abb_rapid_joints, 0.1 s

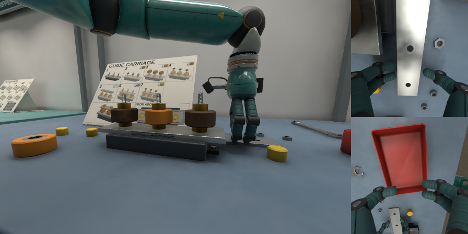R joints 120 93 -73 117 -67 98 53, 424 -290 120, -6 0 -100, -100 -1 6, 46, tips 0 -32 130, 12 31 130, -12 31 131. L joints 126 36 -86 88 -79 82 79, 500 -36 13, 1 -1 -100, 100 1 1, 51, tips 0 35 134, 12 -33 134, -12 -33 134. Torso joints 370. Base. Camera 182 25 102, 95 27 -14, 27 -96 0
T_ROB_R: MoveAbsJ [120.1,93.0,-72.6,116.9,-67.3,98.0,52.5], vmax, fine, tool0;
T_ROB_R: g_MoveTo 46.2;
T_ROB_R: Set_thumb [0.0,-32.4,129.6];
T_ROB_R: Set_index [11.5,31.0,130.2];
T_ROB_R: Set_middle [-11.5,30.9,130.7];
T_ROB_L: MoveAbsJ [125.6,35.5,-85.7,87.6,-79.0,81.9,78.6], vmax, fine, tool0;
T_ROB_L: g_MoveTo 51.3;
T_ROB_L: Set_thumb [0.0,35.1,133.9];
T_ROB_L: Set_index [11.5,-33.4,134.1];
T_ROB_L: Set_middle [-11.5,-33.2,134.1];
Set_torso [369.6];
Set_base [0.0,0.0,0.0];

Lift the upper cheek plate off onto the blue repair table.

T_ROB_R: g_MoveTo 45.9;
T_ROB_R: Set_thumb [0.0,-32.3,129.6];
T_ROB_R: Set_index [11.5,30.4,130.1];
T_ROB_R: Set_middle [-11.5,31.8,130.4];
T_ROB_L: MoveAbsJ [125.2,35.4,-86.0,87.6,-79.4,81.5,78.7], vmax, fine, tool0;
T_ROB_L: g_MoveTo 45.6;
T_ROB_L: Set_thumb [0.0,34.1,131.9];
T_ROB_L: Set_index [11.5,-33.4,133.1];
T_ROB_L: Set_middle [-11.5,-33.2,133.1];
